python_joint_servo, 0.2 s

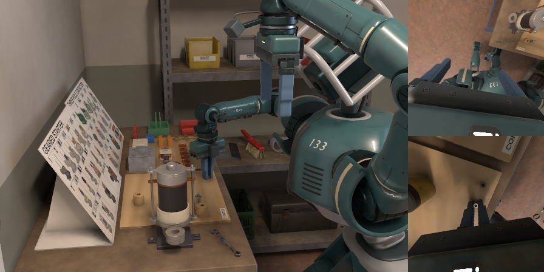R joints 107 97 -106 127 -91 92 -88, 302 -408 22, -1 0 -100, -88 -47 0, 9. L joints 170 37 -117 93 -27 114 -125, 263 187 417, 0 0 -100, 0 -100 0, 110. Torso joints 256. Base. Camera 502 987 625, -13 -94 -32, -99 14 -1
right.servo_j([1.864, 1.696, -1.847, 2.210, -1.588, 1.608, -1.541])
right.gripper.move(0.009)
left.servo_j([2.973, 0.644, -2.034, 1.623, -0.471, 1.992, -2.181])
left.gripper.move(0.110)
torso.move(0.256)
base.move(0.000, 0.000, 0.000)

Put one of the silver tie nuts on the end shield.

right.servo_j([1.953, 1.696, -1.881, 2.209, -1.564, 1.659, -1.539])
right.gripper.move(0.006)
left.servo_j([2.973, 0.644, -2.034, 1.622, -0.471, 1.993, -2.182])
